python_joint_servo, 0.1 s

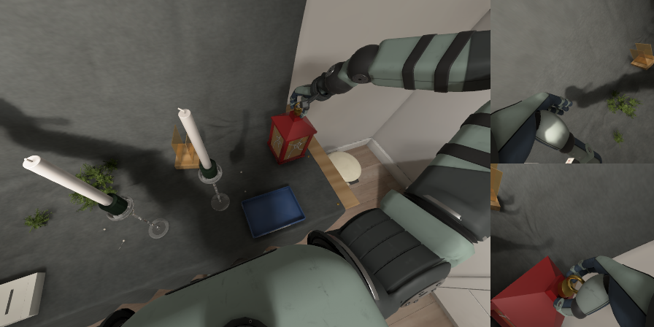R joints 156 49 8 111 29 -2 -43, 507 -358 237, -2 0 -100, 100 3 -2, 38, tips 13 14 104, 20 65 105, 5 65 106, -8 34 55. L joints 167 40 -39 42 -64 -76 0, 418 551 520, 0 0 -100, -98 19 0, 81, tips 13 10 103, 18 -89 104, 3 -90 105, -11 -90 102. Torso joints 769. Base. Head -20 59. Camera 116 -23 686, 48 -18 -86, -34 -94 0
right.servo_j([2.726, 0.855, 0.144, 1.939, 0.510, -0.029, -0.755])
right.gripper.move(0.038)
right.move_thumb(0.013, 0.014, 0.104)
right.move_index(0.020, 0.065, 0.105)
right.move_middle(0.005, 0.065, 0.106)
right.move_ring(-0.008, 0.034, 0.055)
left.servo_j([2.910, 0.699, -0.679, 0.734, -1.112, -1.319, 0.002])
left.gripper.move(0.081)
left.move_thumb(0.013, 0.010, 0.103)
left.move_index(0.018, -0.089, 0.104)
left.move_middle(0.003, -0.090, 0.105)
left.move_ring(-0.011, -0.090, 0.102)
torso.move(0.769)
base.move(0.000, 0.000, 0.000)
head.move(-0.348, 1.030)

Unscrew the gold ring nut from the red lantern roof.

right.servo_j([2.629, 0.686, 0.266, 1.981, 0.773, 0.122, -0.141])
right.gripper.move(0.039)
right.move_thumb(0.012, 0.014, 0.104)
left.servo_j([2.910, 0.701, -0.673, 0.731, -1.107, -1.324, 0.000])
